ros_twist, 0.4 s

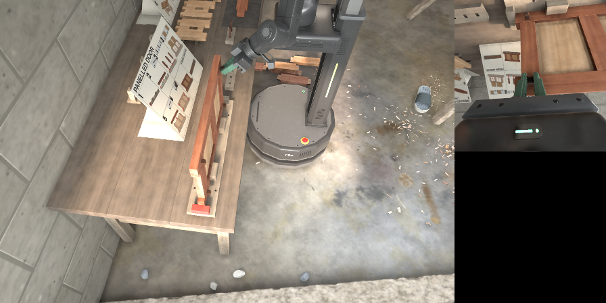R 341 474 1027, 69 -2 -73, 3 100 -1, 13. Base. Camera 221 1365 1849, 8 -55 -83, -99 -11 -2

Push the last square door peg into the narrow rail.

twist: {linear: {x: 0.025, y: 0.001, z: 0.000}, angular: {x: 0.00, y: 0.00, z: 0.00}}
gripper: {position: 0.000}
cmd_vel: {linear: {x: 0.000, y: 0.000}, angular: {z: 0.000}}
